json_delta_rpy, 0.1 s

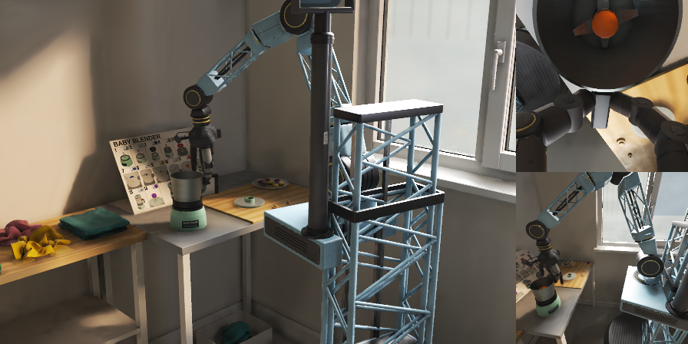R 579 222 198, 1 -9 -100, 96 -27 3, 13, tips 0 -19 175, 30 95 176, 0 17 177, -30 108 170. Base. Camera -1301 1128 776, 83 -49 -27, -51 -86 0

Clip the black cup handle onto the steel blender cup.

{"arm": {"position": {"x": 0.1, "y": -0.1, "z": -2.6}, "grip": 0.00}}
